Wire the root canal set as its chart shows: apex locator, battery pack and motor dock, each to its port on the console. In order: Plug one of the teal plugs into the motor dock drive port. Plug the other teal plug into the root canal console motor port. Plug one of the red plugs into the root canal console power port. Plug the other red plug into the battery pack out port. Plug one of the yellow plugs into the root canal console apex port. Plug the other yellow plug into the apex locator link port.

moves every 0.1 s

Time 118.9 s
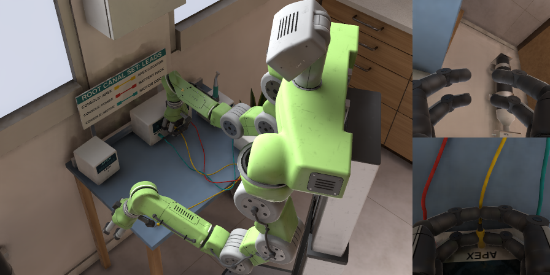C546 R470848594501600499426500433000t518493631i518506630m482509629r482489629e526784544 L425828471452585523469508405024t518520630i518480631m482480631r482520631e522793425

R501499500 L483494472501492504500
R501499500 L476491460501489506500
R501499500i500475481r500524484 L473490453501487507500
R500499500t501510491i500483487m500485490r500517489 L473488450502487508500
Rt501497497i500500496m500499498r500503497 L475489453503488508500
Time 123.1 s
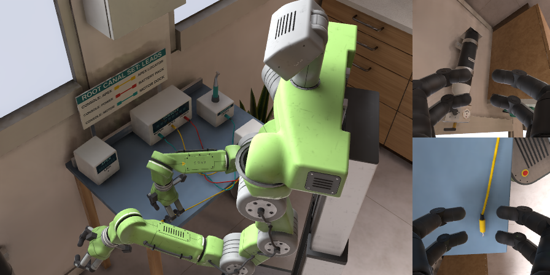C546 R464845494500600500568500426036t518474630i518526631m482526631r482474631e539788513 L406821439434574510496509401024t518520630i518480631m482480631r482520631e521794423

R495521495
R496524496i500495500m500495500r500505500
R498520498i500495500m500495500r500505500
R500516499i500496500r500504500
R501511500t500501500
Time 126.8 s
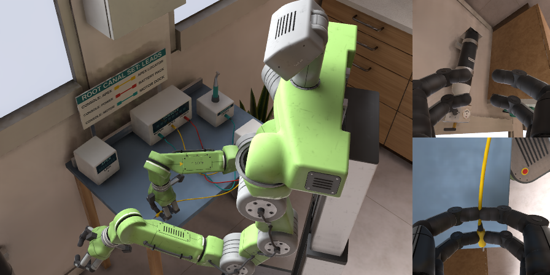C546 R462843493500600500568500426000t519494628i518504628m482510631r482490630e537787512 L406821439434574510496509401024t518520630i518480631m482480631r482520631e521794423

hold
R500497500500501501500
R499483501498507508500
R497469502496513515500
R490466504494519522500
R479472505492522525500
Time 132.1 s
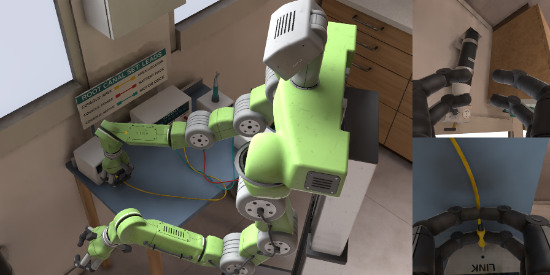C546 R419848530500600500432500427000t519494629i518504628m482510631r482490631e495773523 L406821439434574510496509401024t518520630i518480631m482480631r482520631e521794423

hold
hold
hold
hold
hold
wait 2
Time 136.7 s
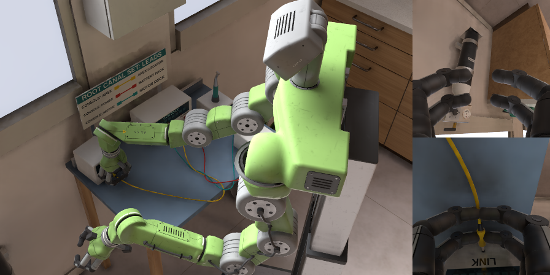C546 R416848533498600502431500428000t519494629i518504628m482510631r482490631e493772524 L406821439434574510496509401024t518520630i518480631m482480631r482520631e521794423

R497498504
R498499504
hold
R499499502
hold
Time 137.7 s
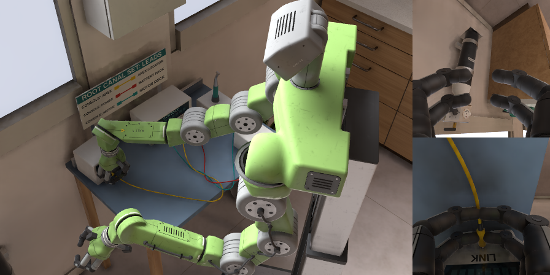C546 R415848534498600502431500428000t519494629i518504628m482509631r482490631e491770524 L406821439434574510496509401024t518520630i518480631m482480631r482520631e521794423

R494499507499498500500
R492499508
R491499509500499500500 L500500501
R491499509500499499500
hold
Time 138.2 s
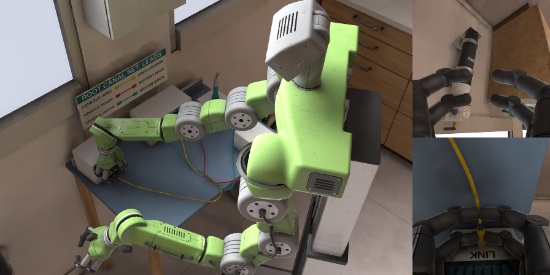C546 R412848536499600502433500426000t519494629i518504628m482509630r482490631e486765526 L406821439434574510496510401024t518520630i518480631m482480631r482520631e521794423

R496499506
R497499506500499501500
hold
hold
R500499504
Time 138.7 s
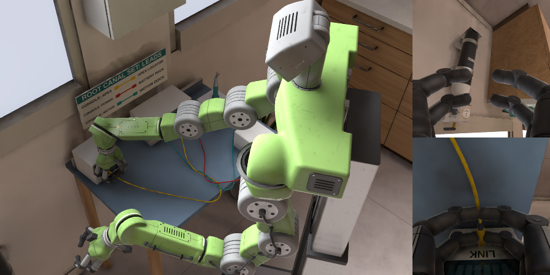C546 R412848536499600501433500426000t519494629i518504628m482509630r482490631e486765526 L406821439434574510496510401024t518520630i518480631m482480631r482520631e521794423

R502499501
R503499501
R503499501i500479485m500473481
Rt499508493i500487490m500481487r500520487
R502499501t500496499i500503499m500497496r500504496
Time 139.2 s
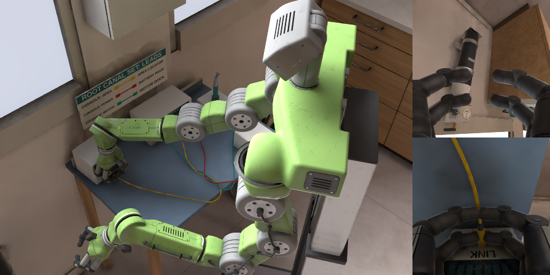C546 R412848536498600502433500426000t519493629i518504628m482509631r482490631e488767525 L405821439434574510496509401024t518520630i518480631m482480631r482520631e521794423

Rt500487502i500514502m500509499r500491499
Rt500486502i500517503m500511500r500490500 Lt500503500i500497500m500498500r500502500
R503497500t500490502i500515503m500511501r500489501 Lt500508500i500492500m500492500r500508500
R505493497t500497500i500506501m500505501r500495501 Lt500513502i500487502m500487502r500513502
R506487496i500501500m500501500r500499500 Lt500514508i500484510m500484510r500517510
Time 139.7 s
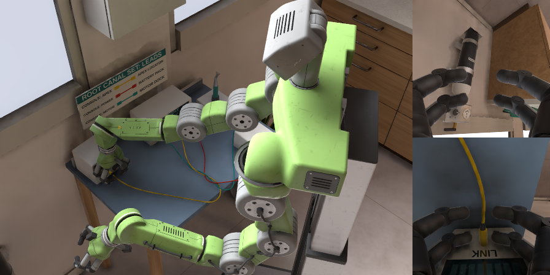C546 R413847536499600501433500426026t519479631i518521631m482521630r482479631e489768525 L405821439434574510496509401039t518528631i518473631m482473631r482527631e521794423

R506481496500500501500i500500499r500499500 Lt500515514i500485514m500485514r500515514
R511475497502498507500t500494500i500506500m500506500r500494500 Lt500509512i500490511m500490511r500510511
R518471499504495514500t500488502i500511501m500511501r500488501 Lt500504506
R530469500506493518500t500486506i500516508m500516508r500484508 Lt500502502i500499501
R539467502507493520500t500486512i500514513m500514513r500486513e571538492 Lt500500499
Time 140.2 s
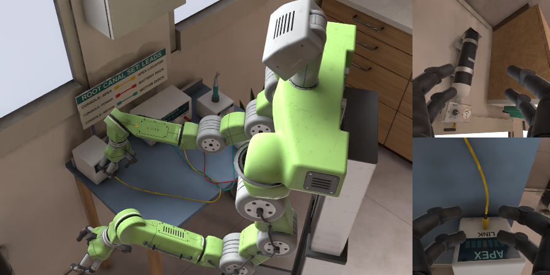C546 R420834535481598506438493422047t519468634i518531633m482531633r482468634e508780522 L406821439434574510496509401069t519542646i518457645m482457645r482543645e521794423

R537464509509493523500t500490512e570532494 Lt500500499
R525459520511492526500i500506507m500506507r500494507e561525497 Lt500501500e498500500
R509456529512492527500t500498503i500503503r500497503 Lt500501500
R496459534512492525500
R490466531510494521500t500500499
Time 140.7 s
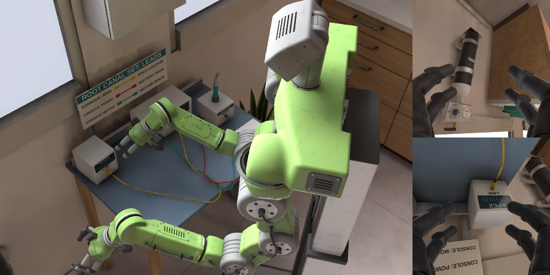C546 R428813545440579516455484412069t519458646i518543645m482543645r482457645e536792521 L406821439434574510496509401070t519543645i518457645m482457646r482543645e521794423

R490475524508496516500t500499499
R493485515505498510500
hold
R501498501
hold
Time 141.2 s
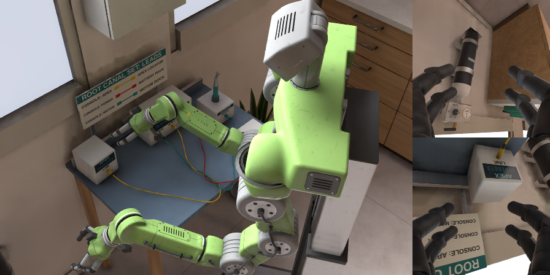C546 R425806552429567519461484409070t519457645i518543645m482543645r482457645e538793522 L406821439434574510496509401070t519543645i518457645m482457646r482543645e521794423

R501499500
B496500500
B487500500
B474500500
R505497499501500501500 B461501500
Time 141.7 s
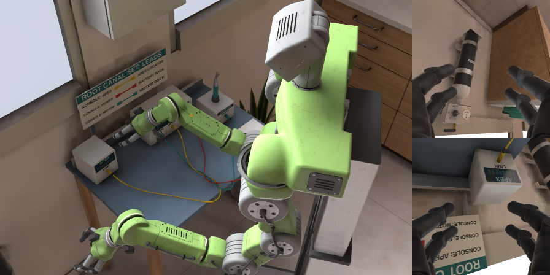C546 R428807551429568519461485409070t519457645i518543645m482543645r482457645e543793520 L409821438434575510496509401070t519543645i518457645m482457646r482543645e526794421

B450501500
B441501500
R502498499 B435500500
B433500500
B434501500
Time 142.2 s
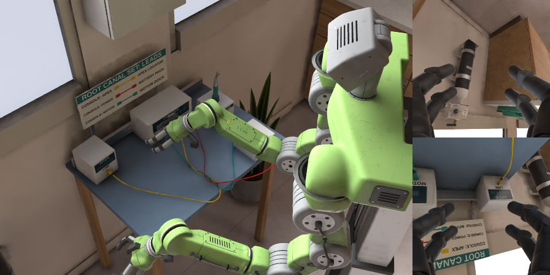C546 R459805543428567520461485409070t519457645i518543645m482543645r482457645e573793513 L440820430434574510496509401070t519543645i518457645m482457646r482543645e555794414

B437501500
B443501500
B452500501
B463500501
B476500500
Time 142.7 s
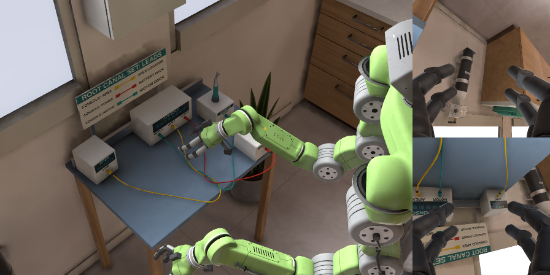C546 R486805536428566520461485409070t519457645i518543645m482543645r482457645e599793506 L467820423433574510496510401070t519543645i518457645m482457646r482543645e581794407

B488500499
hold
hold
hold
hold
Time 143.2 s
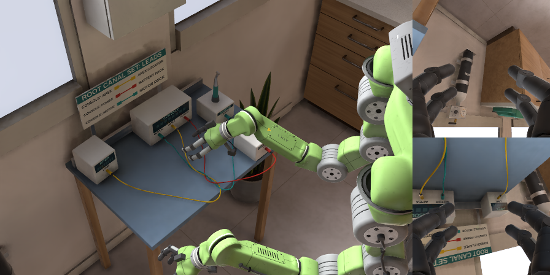C546 R487806536428567520461485409070t519457645i518543645m482543645r482457645e601793505 L468821423434574510496509401070t519543645i518457645m482457646r482543645e584794406

hold
hold
hold
hold
hold
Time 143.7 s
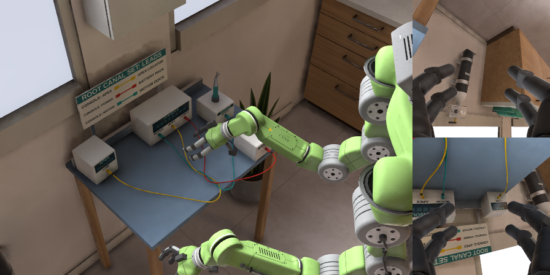C546 R488806536428567520461485409070t519457645i518543645m482543645r482457645e602793505 L469821423434574510496509401070t519543645i518457645m482457646r482543645e584794406

R500500500
L501499500
hold
hold
hold
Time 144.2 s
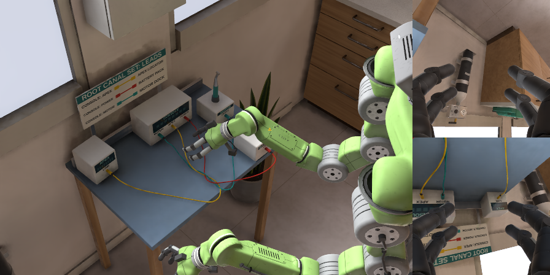C546 R488806536428567520461485409070t519457645i518543645m482543645r482457645e602793505 L469821423434574510496509401070t519543645i518457645m482457646r482543645e584794406

hold
hold
hold
